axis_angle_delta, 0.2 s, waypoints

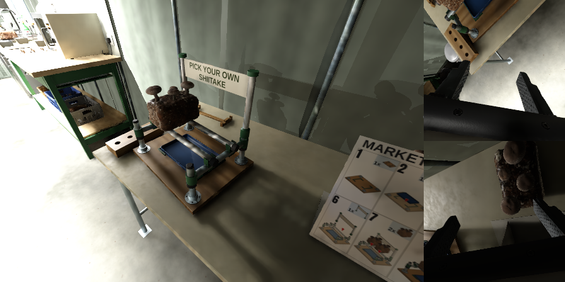R 345 -701 273, 39 5 -92, -78 -51 -36, 110. L 488 314 385, 38 -40 -84, -82 28 -50, 70. Base. Camera 125 -20 517, 78 -18 -60, -23 -97 0

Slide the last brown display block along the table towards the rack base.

right position: 1.4 -1.7 -5.5; rotation: -0.59 0.80 0.08 13.2
left position: 0.0 0.0 0.0
base: 0.0 0.0 0.0
